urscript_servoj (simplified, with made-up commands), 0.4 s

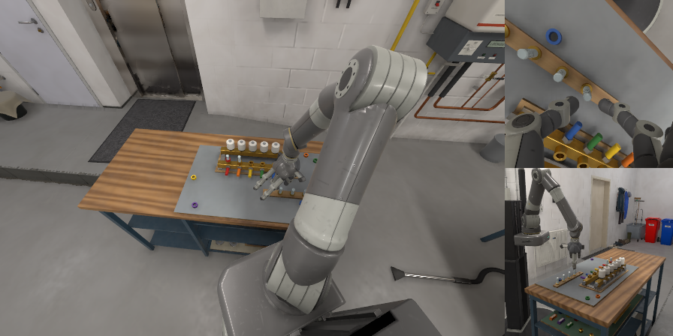R joints 52 30 26 124 -28 38 -120, 438 -199 105, -1 7 -100, -11 99 7, 28, tips 0 -27 175, 30 124 157, 0 25 178, -30 125 157. Torso joints 837. Base. Head -22 51. Camera 11 128 861, 59 -24 -77, -38 -92 0
servoj([0.9139, 0.5279, 0.4498, 2.1560, -0.4850, 0.6591, -2.0973])
rq_move(208)
set_thumb([0.000, -0.027, 0.175])
set_index([0.030, 0.124, 0.157])
set_middle([0.000, 0.025, 0.178])
set_ring([-0.030, 0.125, 0.157])
set_torso([0.837])
set_base([0.000, 0.000, 0.0000])
set_head([-0.3903, 0.8857])

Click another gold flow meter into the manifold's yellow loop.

servoj([0.9033, 0.5677, 0.4345, 2.1462, -0.4927, 0.6295, -2.0823])
rq_move(207)
